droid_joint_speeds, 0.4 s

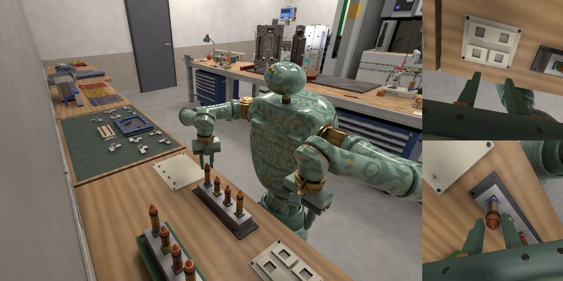R joints 97 27 -71 109 144 -137 -113, 447 -92 154, 0 0 -100, -92 40 0, 29. L joints 126 69 -94 114 154 -130 94, 424 339 208, 0 -1 -100, 1 -100 1, 40. Torso joints 263. Base. Camera 865 565 700, -49 -73 -48, -82 57 -2

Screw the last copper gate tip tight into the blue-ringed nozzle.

[0.00, 0.00, -0.01, 0.00, 0.00, 0.00, 0.01, 1.00, 0.00, 0.00, 0.00, 0.00, 0.00, 0.00, 0.00, 0.63, 0.000, 0.000, 0.000, 0.000]
